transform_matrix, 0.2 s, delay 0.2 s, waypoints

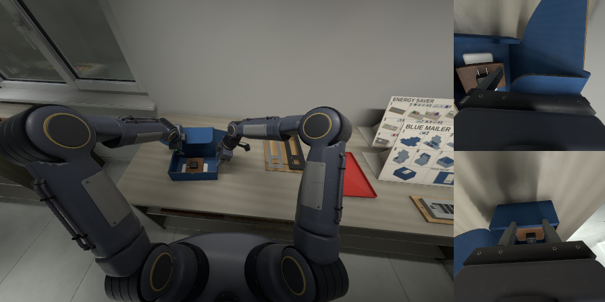R 507 43 895, -1 40 -92, -100 -3 0, 55. L 583 230 948, 53 1 -85, 85 2 53, 110. Base. Head 0 50. Camera 50 0 1515, 64 0 -77, 0 -100 0
right matrix: 0.027 -1.000 -0.009 0.507 -0.916 -0.029 0.399 0.043 -0.399 -0.003 -0.917 0.895; gripper: 0.055
left matrix: -0.027 0.849 0.528 0.583 1.000 0.024 0.013 0.230 -0.002 0.528 -0.849 0.948; gripper: 0.110
base: 0.000 0.000 0.000
head: 0.000 0.874

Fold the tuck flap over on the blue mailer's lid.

right matrix: 0.028 -1.000 -0.004 0.507 -0.920 -0.028 0.392 0.042 -0.392 -0.007 -0.920 0.894
left matrix: -0.029 0.928 0.371 0.573 1.000 0.025 0.014 0.230 0.004 0.371 -0.929 0.988
head: 0.001 0.874
